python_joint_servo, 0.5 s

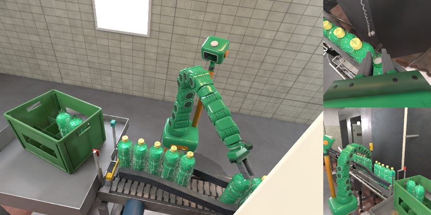R joints -26 2 7 26 17 7 143, 646 311 315, 60 54 -58, 67 -74 0, 24. Camera 1137 -85 975, -80 -6 -60, -15 98 10
arm.servo_j([-0.453, 0.028, 0.115, 0.455, 0.300, 0.117, 2.499])
arm.gripper.move(0.024)

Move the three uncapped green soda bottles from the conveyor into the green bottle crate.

arm.servo_j([-0.437, 0.026, 0.083, 0.426, 0.331, 0.160, 2.530])
arm.gripper.move(0.000)
